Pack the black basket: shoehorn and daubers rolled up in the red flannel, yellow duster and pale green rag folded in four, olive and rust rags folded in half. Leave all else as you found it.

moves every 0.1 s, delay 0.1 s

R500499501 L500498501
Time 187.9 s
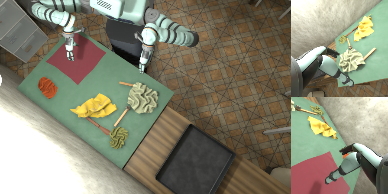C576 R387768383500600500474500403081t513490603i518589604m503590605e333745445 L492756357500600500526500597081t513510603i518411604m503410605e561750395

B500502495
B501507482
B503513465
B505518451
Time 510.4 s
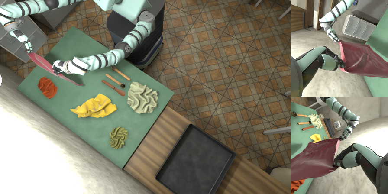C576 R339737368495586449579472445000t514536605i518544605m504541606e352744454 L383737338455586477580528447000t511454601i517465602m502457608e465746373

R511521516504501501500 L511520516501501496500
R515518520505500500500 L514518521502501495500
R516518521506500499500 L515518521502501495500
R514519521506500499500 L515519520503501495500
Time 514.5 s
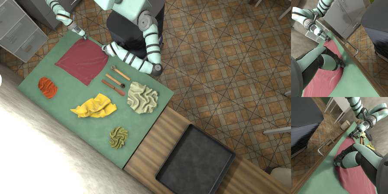C576 R385810434500600499582500442000t514536605i518544605m504541606e328781507 L428810403500600500582500443000t511454601i517465602m502458607e512785362

hold
hold
R499502502t503529483i498481490m501490494 L502502499t505482488i499510493m502513492
R497502503t501510494i499497497m500504498 L504502498t503500498i500495500m501499497
R496502503t499486500i500515500m499520501 L505502497t502521504i502477504m500484500
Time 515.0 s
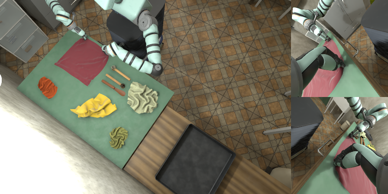C576 R384810434500600499582499442000t514536604i518544605m502541605e328781507 L429810403499600500582500443000t512454600i517465602m503457607e512785363

R495502504t499476500i500520500m501524501 L506502497t501528505i501472504m500479500
R495502504t499473501i500521500m502520500 L506501497t502533506i502474505m501482499
R496501504i500518499m502518499 L505501497t504534504i501479503m502484499
R496501504t500488500i500514499m502513499 L504500497t501513500i499491500m502488498
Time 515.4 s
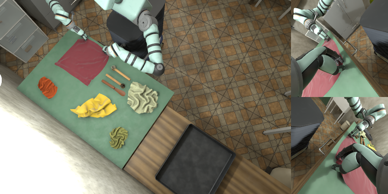C576 R382810435500600499582499442033t513517604i518562605m503562605e328780510 L431810401499600500582500443025t513479605i518442605m503440605e516785363

R496501503t500492499i500510499m501509499 L504500498t500503500i499493500m501492499
R497500503t500493500i500502501m500502501 L503499498i499494500m500501500
R498498503i500495501m499496501 L502497499i499496500m499504501
R499494502i500492501m499493501 L502493500t499499500m499505501
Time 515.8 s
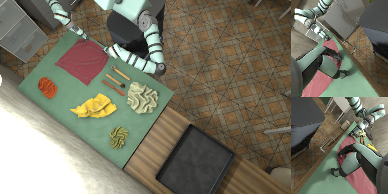C576 R381810436500600500582500442051t513509604i518573604m504573604e328779512 L432810400500600500582500443040t513486605i518435605m504432604e517784363

R499489501t500503501i500493501m499493501 L501488500i500500501m499504501
R499484499t500505500 L501481499500497500500i500502501
R498481498t500505500i500499500m500499500 L501476497500493500500i500503500m500501500
R495478494t500503500 L500472492500490500500
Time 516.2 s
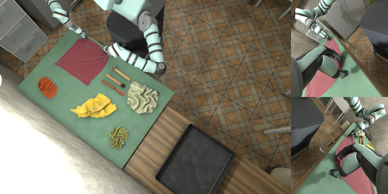C576 R380805436500600500582500442042t513511604i518565606m503565606e328776511 L433804399500600500584500446037t512485605i517434606m503437605e517779363

R492478490 L500471487500488500500
R490484487 L501479485500485500500
R489490485500501500500 L502489484500484500500
R487494483500502500500 L502495482500483500500
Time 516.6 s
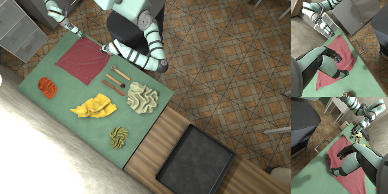C576 R376798431500600500582500442040t513513604i518565605m504566605e328774506 L433794394500600500593500464036t512485605i517436605m503437605e521771364

R486496482 L502497480500483501500
R486497482500501501500 L502497479500483501500
R487496481499502501500 L502498479500484500500
R487496481 L503499479499484500500
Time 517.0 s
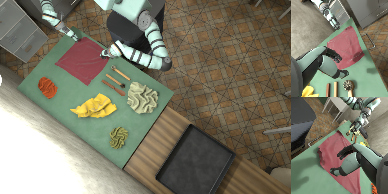C576 R370797423500600500580500440040t513513604i518565605m504566605e328776499 L433793384500600501599500489036t512485605i517436605m503437605e526768365

R486497481500501500500 L503498479499483500500
R486496481500502500500 L502498480500483500500
R486496482 L502498480500483500500
R486496482499502501500 L502498479500483500500
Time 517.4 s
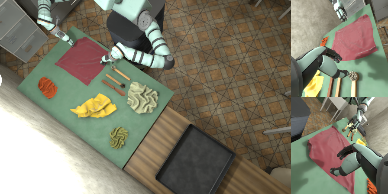C576 R363795414501600500579500439040t513513604i518565605m504566605e329776492 L434793375500600501599500514036t512485605i517436605m503437605e529766367

R486497482 L502498479499484500500
R486497481 L503498480499484500500
R486496481499502500500 L503498479500483500500
R486496482 L502498479500483500500
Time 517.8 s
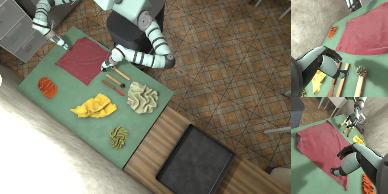C576 R357795405500600500578500437040t513513604i518565605m504566605e330776485 L435793365500600501592500539036t512485605i517436605m503437605e529764367

R487496482500502501500 L502498480499483500500
R487496482 L502499480499483500500
R487496482 L502499480499484500500
R487497483499502501500 L502501481499484500500
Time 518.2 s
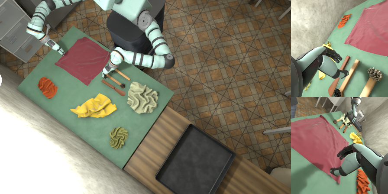C576 R351793397500600501577500436040t513513604i518565605m504566605e333775476 L436793355500600501579500561036t512485605i517436605m503437605e527764366

R488498484 L502505482499484500500
R489499485499502500500 L503511482500485500500
R490500486499503500500 L503516483500488500500
R492501489 L503517485499490500500
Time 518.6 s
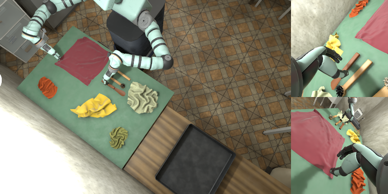C576 R345793389501600500575499433040t513513604i518565605m504566605e336774470 L436797347500600501563499578036t512485605i517436605m503437605e526765366

R494500492500502501500 L503515490499492500500
R497499497 L502507495500495500500
hold
hold
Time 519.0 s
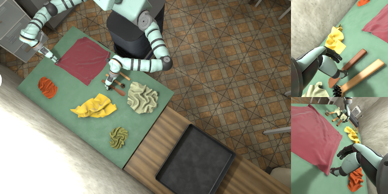C576 R343794386500600500573500432040t513513604i518565605m504566605e337774467 L437803342500600501554500584036t512485605i517436605m503437605e525767365

hold
L500499501
hold
L500499501
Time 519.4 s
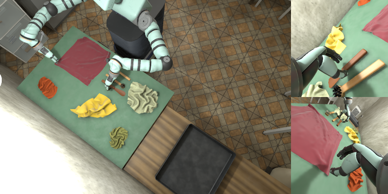C576 R343794386500600500573500432040t513513604i518565605m504566605e337774467 L437803343500600500554500584036t512485605i517436605m503437605e525767365

L499499501
hold
hold
hold
L501506501
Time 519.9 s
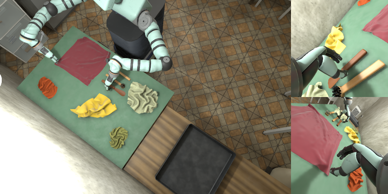C576 R343794386500600500573500432040t513513604i518565605m504566605e337774467 L437803342500600500555500584036t512485605i517436605m503437605e525767365

L501514501
L501514501
L500510501
L500505501
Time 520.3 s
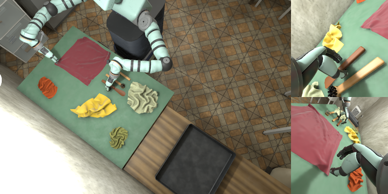C576 R343794386500600500573500432040t513513604i518565605m504566605e337774467 L437809343500600501555500584036t512485605i517436605m503437605e525770365

hold
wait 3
Lt500497500i500503500m500503500
Lt500495500i500505500m500505500
hold
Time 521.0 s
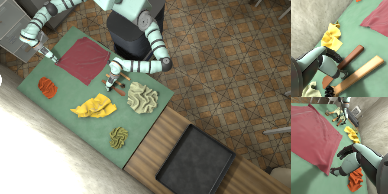C576 R343794386500600500573500432040t513513604i518565605m504566605e337774467 L437810343500600500555500584034t512484605i517438605m503438605e525770365

Lt500495500i501505500m500505500
Lt500496500i501505500m500505500
Lt500496500i500505500m500505500
Lt500495500i500505500m500505500
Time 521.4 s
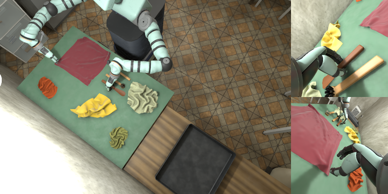C576 R343794386500600500573500432040t513513604i518565605m504566605e337774467 L437810343500600500555500584022t513479605i518444605m503444605e525770365

Lt500495500i500505500m500505500
Lt500495500i500505500m500505500
Lt500499500i500501500m500501500
Lt501491497i499505498m500502498
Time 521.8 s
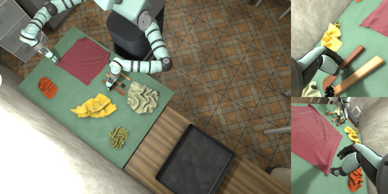C576 R343794386500600500573500432040t513513604i518565605m504566605e337774467 L437810343500600500555500584015t513476605i518448606m503448606e525770365

Lt502483494i499509496m500504497
Lt502479492i499512495m500506497
hold
Li500513495m501507497
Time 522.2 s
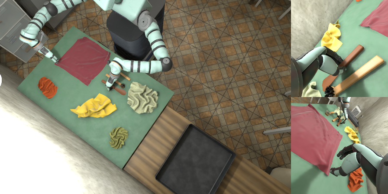C576 R343794386500600500573500432040t513513604i518565605m504566605e337774467 L437810343500600500555500584013t513473604i517448605m503448605e525770365

hold
hold
hold
hold
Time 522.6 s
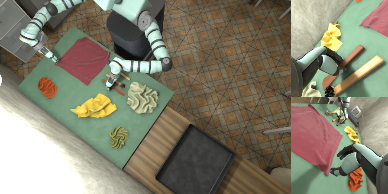C576 R343794386500600500573500432040t513513604i518565605m504566605e337774467 L437810343500600500555500584013t513473604i518448605m504448605e525770365

hold
hold
hold
L501497501
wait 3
L498488502
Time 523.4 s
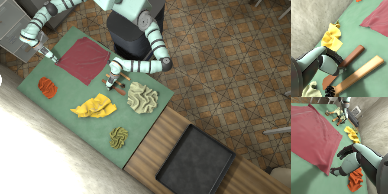C576 R343794386500600500573500432040t513513604i518565605m504566605e337774467 L437809343500600500555500584013t513473604i518448605m504448605e525770365

L495479504
L488478510
L479483517499499500500
L472490522
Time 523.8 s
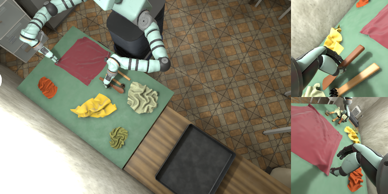C576 R343794386500600500573500432040t513513604i518565605m504566605e337774467 L432802346500600500554500584013t513473604i518448605m504448605e519768363

L469495525500499500500
L468498527
L468498527500499500500
L468498527
